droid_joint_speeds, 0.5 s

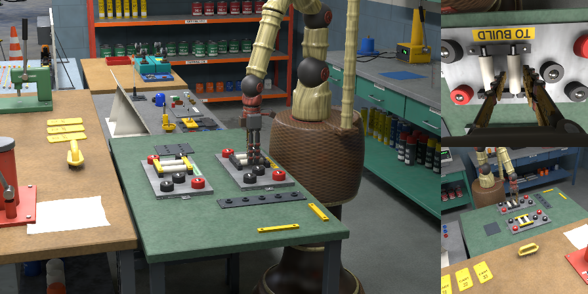R joints -27 -3 44 115 0 24 30, 361 172 47, -1 -1 -100, 4 100 -1, 38. Torso joints 248. Base. Camera 1176 2330 832, -29 -91 -31, -95 31 0

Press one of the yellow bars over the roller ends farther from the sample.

[-0.31, 0.01, -0.14, -0.10, 0.00, 0.23, -0.21, 0.71, 0.000, 0.000, 0.000, 0.000]
